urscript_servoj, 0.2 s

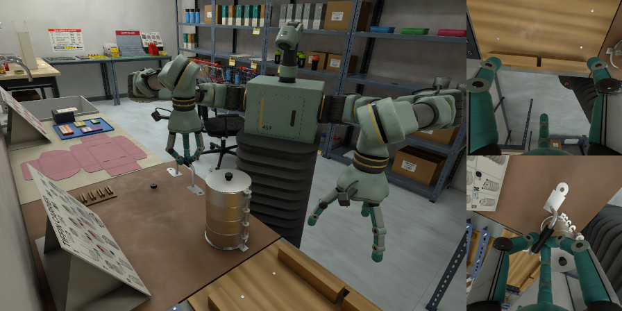R joints 103 39 -79 101 -126 135 45, 477 -194 1141, -1 0 -100, -87 50 0, 11, tips 0 -18 146, 7 8 144, -8 8 143. L joints 112 36 -106 77 -109 111 -82, 573 256 1110, 0 0 -100, 9 -100 0, 142, tips 0 81 147, 70 -40 146, -70 -41 146. Torso joints 400. Base. Camera 1106 162 1499, -85 -29 -43, -34 94 4
servoj([1.7923, 0.6767, -1.3824, 1.7688, -2.2074, 2.3560, 0.7828]) # right
rq_move(235) # right
set_thumb([0.000, -0.018, 0.146]) # right
set_index([0.007, 0.008, 0.144]) # right
set_middle([-0.008, 0.008, 0.143]) # right
servoj([1.9539, 0.6305, -1.8488, 1.3502, -1.8943, 1.9414, -1.4355]) # left
rq_move(0) # left
set_thumb([0.000, 0.081, 0.147]) # left
set_index([0.070, -0.040, 0.146]) # left
set_middle([-0.070, -0.041, 0.146]) # left
set_torso([0.400])
set_base([0.000, 0.000, 0.0000])

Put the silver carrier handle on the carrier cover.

servoj([1.8428, 0.5084, -1.3929, 1.6086, -2.2019, 2.3666, 0.7840]) # right
rq_move(255) # right
set_thumb([0.000, -0.009, 0.143]) # right
set_index([0.005, 0.003, 0.141]) # right
set_middle([-0.006, 0.004, 0.141]) # right
servoj([1.9542, 0.6313, -1.8483, 1.3517, -1.8941, 1.9413, -1.4347]) # left
rq_move(1) # left
set_thumb([0.000, 0.080, 0.147]) # left
set_middle([-0.070, -0.041, 0.147]) # left
set_base([0.000, 0.000, -0.0001])
